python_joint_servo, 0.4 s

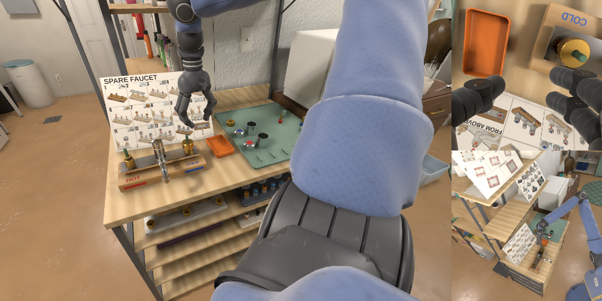R joints -6 125 7 119 -70 29 59, 552 -565 164, 1 -1 -100, 35 94 0, 46, tips 0 -35 176, 15 34 178, -15 33 178. Torso joints 551. Base. Head -56 37. Camera 102 -80 520, 44 -66 -61, -83 -56 0
arm.servo_j([-0.103, 2.190, 0.114, 2.084, -1.228, 0.506, 1.033])
arm.gripper.move(0.046)
arm.move_thumb(0.000, -0.035, 0.176)
arm.move_index(0.015, 0.034, 0.178)
arm.move_middle(-0.015, 0.033, 0.178)
torso.move(0.551)
base.move(0.000, 0.000, 0.000)
head.move(-0.979, 0.650)

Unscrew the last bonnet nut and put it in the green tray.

arm.servo_j([-0.153, 2.213, 0.231, 2.162, -1.211, 0.531, 1.419])
arm.move_thumb(0.000, -0.036, 0.176)
